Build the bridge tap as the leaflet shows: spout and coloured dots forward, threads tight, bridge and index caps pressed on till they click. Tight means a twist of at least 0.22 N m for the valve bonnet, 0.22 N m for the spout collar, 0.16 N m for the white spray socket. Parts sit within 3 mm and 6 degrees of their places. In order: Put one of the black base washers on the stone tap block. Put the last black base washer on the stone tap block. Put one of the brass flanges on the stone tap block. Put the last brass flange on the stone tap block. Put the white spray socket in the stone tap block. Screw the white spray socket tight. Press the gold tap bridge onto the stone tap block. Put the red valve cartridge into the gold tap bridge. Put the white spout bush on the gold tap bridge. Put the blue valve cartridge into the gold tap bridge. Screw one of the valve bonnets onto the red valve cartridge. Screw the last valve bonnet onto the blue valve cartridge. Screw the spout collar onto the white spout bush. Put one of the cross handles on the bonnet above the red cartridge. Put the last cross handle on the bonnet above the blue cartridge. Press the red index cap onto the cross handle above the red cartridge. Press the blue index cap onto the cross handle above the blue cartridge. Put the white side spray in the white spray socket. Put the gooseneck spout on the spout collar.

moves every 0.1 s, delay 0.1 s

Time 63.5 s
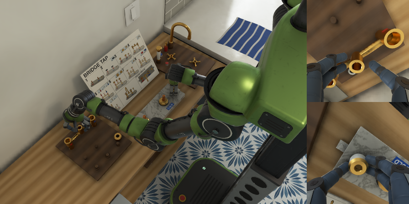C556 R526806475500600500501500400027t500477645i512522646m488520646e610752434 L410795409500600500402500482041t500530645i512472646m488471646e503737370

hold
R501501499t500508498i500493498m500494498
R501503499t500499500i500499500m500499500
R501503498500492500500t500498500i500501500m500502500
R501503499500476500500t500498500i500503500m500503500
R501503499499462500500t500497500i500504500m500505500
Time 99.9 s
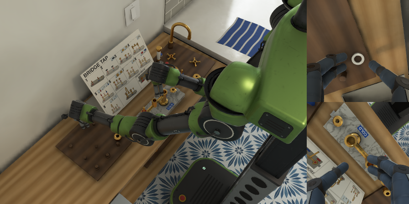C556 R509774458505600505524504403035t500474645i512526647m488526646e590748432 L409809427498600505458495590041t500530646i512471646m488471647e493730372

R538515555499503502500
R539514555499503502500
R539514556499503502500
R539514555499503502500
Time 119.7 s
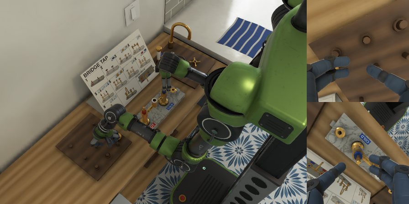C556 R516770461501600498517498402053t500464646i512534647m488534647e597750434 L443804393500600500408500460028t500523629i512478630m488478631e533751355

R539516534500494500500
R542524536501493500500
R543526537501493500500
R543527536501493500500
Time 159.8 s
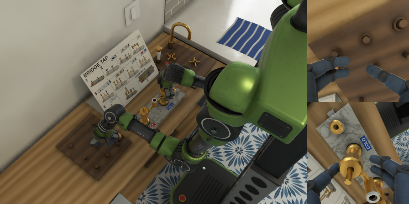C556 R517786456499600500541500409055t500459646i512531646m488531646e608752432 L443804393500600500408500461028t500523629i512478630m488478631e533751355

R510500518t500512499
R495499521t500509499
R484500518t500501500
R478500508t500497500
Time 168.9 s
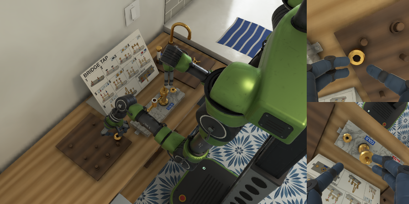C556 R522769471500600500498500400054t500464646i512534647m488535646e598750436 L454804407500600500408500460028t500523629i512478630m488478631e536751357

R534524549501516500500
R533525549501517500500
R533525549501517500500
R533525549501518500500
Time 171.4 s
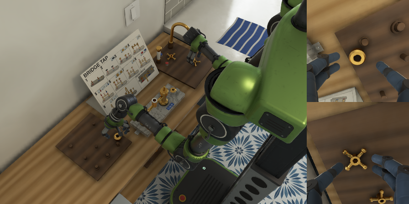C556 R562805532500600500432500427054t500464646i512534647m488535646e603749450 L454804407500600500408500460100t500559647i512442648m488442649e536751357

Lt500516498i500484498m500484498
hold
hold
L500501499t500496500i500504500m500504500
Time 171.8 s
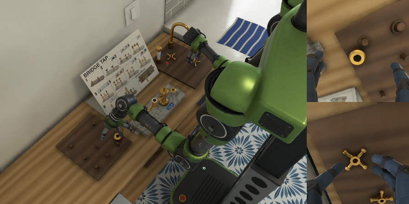C556 R562805532500600500432500427054t500464646i512534647m488535646e603749450 L454804407500600500408500460126t500575646i512426646m488426647e536751357

Lt500488500i500512500m500512500
L500502499i500512500m500512500
Lt500490499i500511499m500511499
L501502499t500489500i500511500m500511500
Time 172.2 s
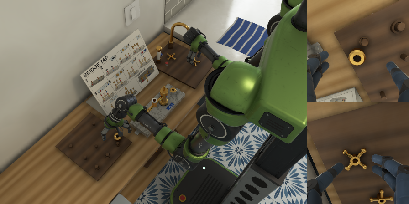C556 R562805532500600500432500427054t500464646i512534647m488535646e603749450 L454805407500600500408500460104t500561646i512441647m488440647e536751357

L501502499501500500500t500489500i500512500m500511500
L501502499t500488500i500512500m500512500
L500502499t500489500i500512500m500512500
L500502499t500489500i500512500m500512500
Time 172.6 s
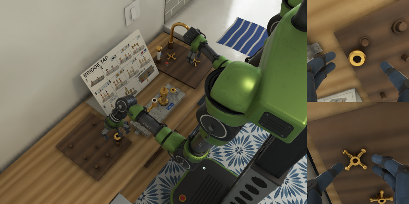C556 R562805532500600500432500427054t500464646i512534647m488535646e603749450 L454805407500600501408500460079t500549646i512453647m488452647e536751356

L500503499t500488500i500512500m500512500
L500507499t500493500i500501500m500505500
L501513499i500503500m500503500
L501514499t500497500i500503500m500503500
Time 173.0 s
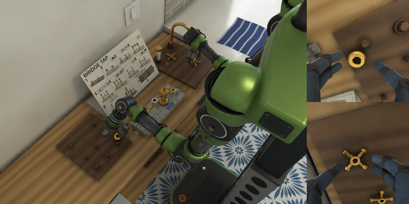C556 R562805532500600500432500427054t500464646i512534647m488535646e603749450 L454809407500600501408500460061t500539646i512461647m488462647e536751356

L501513499i500503500m500502500
Lt500492498i500506499m500506499
Lt500499500i500501500m500501500
L501501499t500495499i500505499m500505499
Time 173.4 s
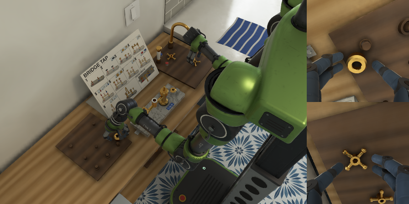C556 R562805532500600500432500427054t500464646i512534647m488535646e603749450 L454811407500600501408500460052t500534645i512465646m488466646e536751356

L501500499t500501500i500501500m500500501
Lt500501500
Li500499501
hold
L500499499
Lm500500499
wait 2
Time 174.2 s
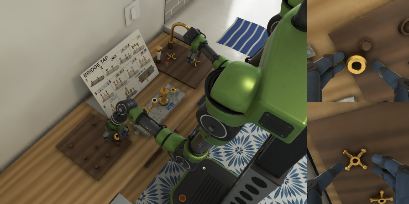C556 R562805532500600500432500427054t500464646i512534647m488535646e603749450 L454811407500600501408500460051t500535645i512466647m488466646e536751356

Lt500495500i500505500m500505500
hold
Li500505499
Lt500496500i500506499m500505500
Lt500496500i500505500m500505500
Lt500496500i500504500m500505500
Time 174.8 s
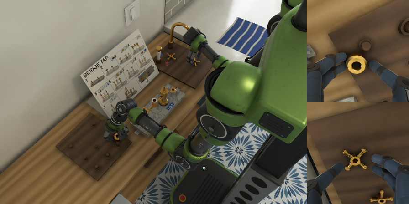C556 R562805532500600500432500427054t500464646i512534647m488535646e603749450 L454811407500600501408500460039t500529645i512473646m488473646e536751356

Lt500496500i500504500m500505500
Lt500496500i500505500m500505500
Lt500501500m500499500
Lt500497499i500502499m500502499
Lt500491497i500505498m500507498
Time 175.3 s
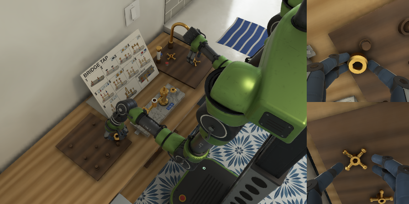C556 R562805532500600500432500427054t500464646i512534647m488535646e603749450 L454811407500600501408500460034t500527645i512477647m488475647e536751356

Lt500485495i500509497m500511497
L500494499t500489497i500507498m500508498
L501484499i500508498m500508498
L501470498m500509498
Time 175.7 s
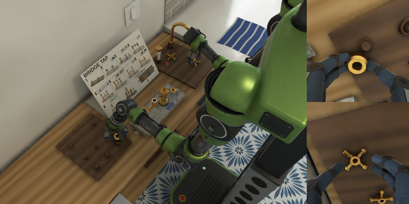C556 R562805532500600500432500427054t500464646i512534647m488535646e603749450 L454810407500600501408500460031t500525644i512476646m488476646e536751356

L501456498t500490498
L505446500500501500500i500509498
L511441502500502500500t500489497m500510497
L524446506500504500500t500487496i500510497m500511497
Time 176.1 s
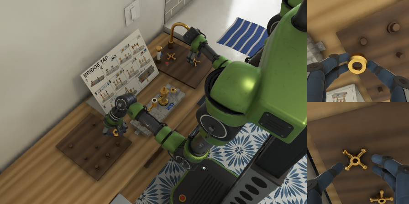C556 R562805532500600500432500427054t500464646i512534647m488535646e603749450 L455793407500600501408500461031t500525645i512477646m488476646e536751356

L538455509500506500500t500486496i500511497m500512497
L549465512500508499500t500485495m500512496
L556473514499509499500
L558477515500509499500i500512496
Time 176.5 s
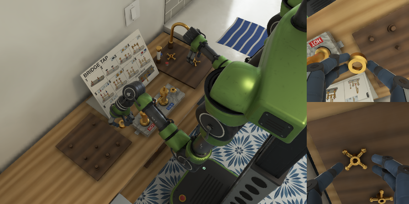C556 R562805532500600500432500427054t500464646i512534647m488535646e603749450 L468780410499600501405500468031t500524645i512477646m488477646e541752354

L559479515500509500500
L559480515500509500500
L560480516500509499500
L554486523500506499500
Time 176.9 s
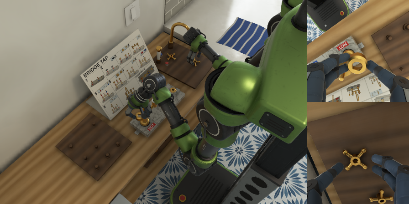C556 R562805532500600500432500427054t500464646i512534647m488535646e603749450 L491772416499600500402499480030t500524644i512477646m488477646e546752350

L544494534500501499500
L527505545500494499500
L510514552500488499500
L498518549500486499500
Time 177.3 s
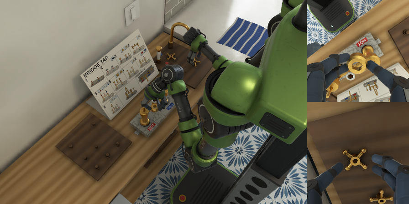C556 R562805532500600500432500427054t500464646i512534647m488535646e603749450 L502771428500600500402500478030t500524644i512477646m488477646e544751359

L494517541501487500500
L495511527501491500500
hold
L499501503
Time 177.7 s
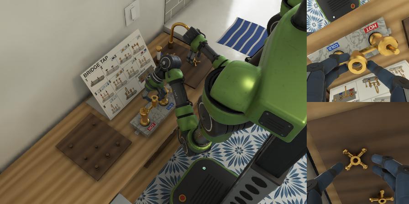C556 R562805532500600500432500427054t500464646i512534647m488535646e603749450 L500777442500600500407500464030t500524644i512477646m488477646e541749370

R501499498
hold
hold
hold
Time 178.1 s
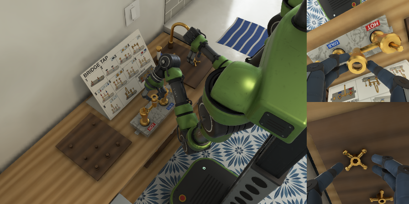C556 R562805532500600500432500427054t500464646i512534647m488535646e603749450 L500777442500600500407500464030t500524644i512477646m488477646e541749370

R499503499t500504500i500497500m500496500 L501501499
R499507499t500508498i500494499m500494499 L502502500
R499511499t500503500i500497500m500497500 L502504499
R500513499t500509498i500493499m500493499 L501505499
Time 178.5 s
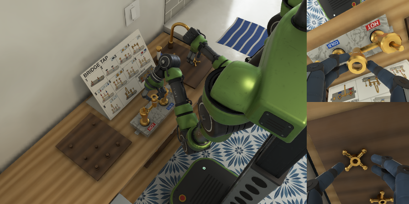C556 R562807532500600500432500427046t500468645i512531646m488531646e603749450 L501778442500600500407500464030t500524644i512477646m488477646e541749370

R500513499t500499501i500500501m500501501 L501507499
R501511499i500501500 L501508499
R500506499t500496501 L501509499
Rm500501500 L500510498499502500500
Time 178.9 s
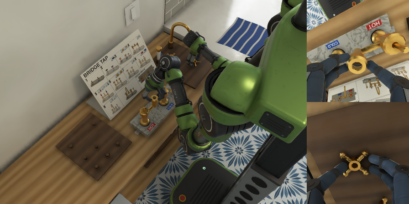C556 R562811532500600500432500427044t500469646i512530647m488530647e603749451 L501780443500600501407500464030t500524644i512477646m488477646e541749369

L500508498499515500500
L500503499500530500500
L501500499500541500500
L501500499500545500500
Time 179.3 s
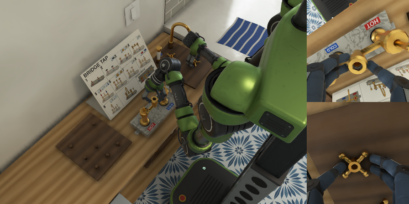C556 R562812532500600500432500427046t500468646i512531646m488531647e603749451 L501782443500600500400500491030t500525644i512477646m488477646e542750365

L501500499500546500500
L501500499501544500500
L500499499501531501500
L500499498501517501500
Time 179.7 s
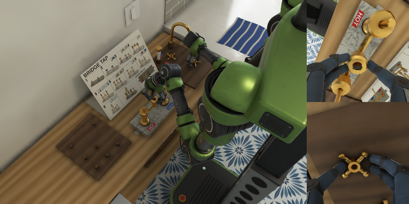C556 R562812532500600500432500427046t500468646i512531646m488531647e603749451 L501782443500600500409500540030t500525644i512477646m488477646e544751358

hold
hold
hold
hold
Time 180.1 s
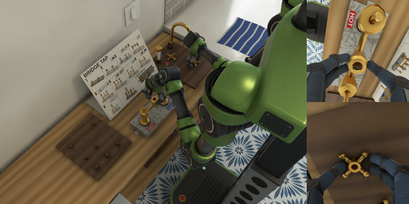C556 R562812532500600500432500427046t500468646i512531646m488531647e603749451 L501782443500600500411500545030t500525644i512477646m488477646e544752357

hold
R500499498
R500499497
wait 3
L500501499t500489497i500508498m500509498
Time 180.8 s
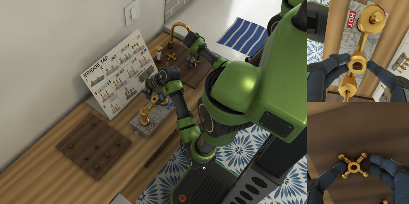C556 R562811532500600500432500427046t500468646i512531646m488531647e603749450 L501782443500600500411500545031t500525644i512477646m488477646e544752357

L499502498t500496499i500503499m500503499
L497502493t500501500i500499500m500499500
L493502487t500502500i500498500m500498500
L491501482t500503500i500498500m500498500
L492500482t500502500
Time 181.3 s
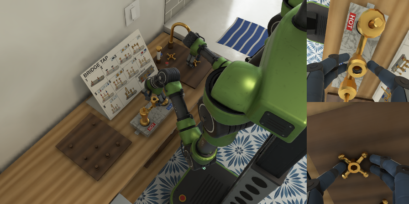C556 R562812532500600500432500427046t500468646i512531646m488531647e603749450 L499783440500600500411500545036t500527645i512475646m488472646e545752354

L503499487t500501500
L515499496i500498500
L519499508t500501500m500499500
L518500516t500501501i500498501
